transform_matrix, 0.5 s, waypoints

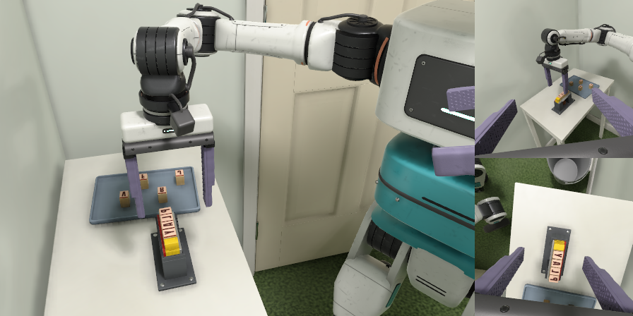R 410 -338 172, 1 -1 -100, 86 -51 1, 100. L 314 12 415, 26 -89 -37, -96 -28 0, 128. Base. Camera 719 105 614, -60 -58 -55, -70 72 0
right matrix: 0.507 0.862 0.005 0.410 0.862 -0.507 -0.008 -0.338 -0.004 0.009 -1.000 0.172; gripper: 0.100
left matrix: 0.106 -0.960 0.259 0.314 -0.350 -0.280 -0.894 0.012 0.931 0.004 -0.366 0.415; gripper: 0.128
base: 0.000 0.000 0.000

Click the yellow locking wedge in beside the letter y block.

right matrix: 0.507 0.862 0.002 0.398 0.862 -0.507 -0.009 -0.336 -0.006 0.006 -1.000 0.201
left matrix: 0.105 -0.960 0.260 0.314 -0.350 -0.280 -0.894 0.012 0.931 0.003 -0.366 0.415
